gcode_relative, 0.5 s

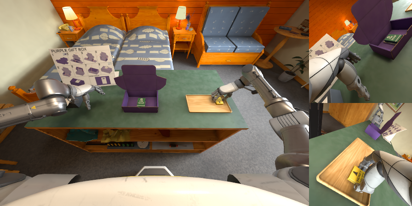R 632 -479 22, -1 0 -100, 0 100 0, 46, tips 13 19 134, 25 80 135, 7 81 136, -11 81 132. L 549 355 129, 4 -2 -100, -93 35 -5, 104, tips 9 10 133, 25 -113 135, 6 -112 135, -11 -113 131. Base. Head 0 52. Camera 159 -1 625, 60 0 -80, 0 -100 0

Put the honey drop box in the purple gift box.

T1 G91 G1 X0.5 Y-0.6 Z17.5 A0.0 B-0.1 C0.2 S30.5
T1 M100 (thumb) 0.3 1.8 0.6
T1 M100 (index) -0.3 -2.4 -0.2
T1 M100 (middle) 0.0 -2.3 -0.2
